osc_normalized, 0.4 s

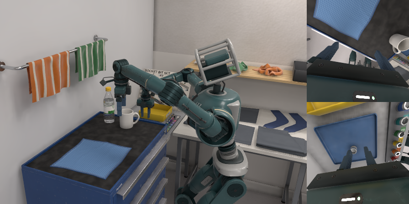R 431 -432 84, 0 0 -100, -96 29 0, 36. L 493 156 385, 0 0 -100, 0 -100 0, 110. Base. Camera 254 1513 973, 6 -93 -37, -100 -7 2

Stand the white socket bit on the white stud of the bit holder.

[0.147, 0.039, -0.134, 0.000, 0.000, 0.000, 0.34, 0.000, 0.000, 0.000, 0.000, 0.000, 0.000, -1.00, 0.000, 0.000, 0.000]
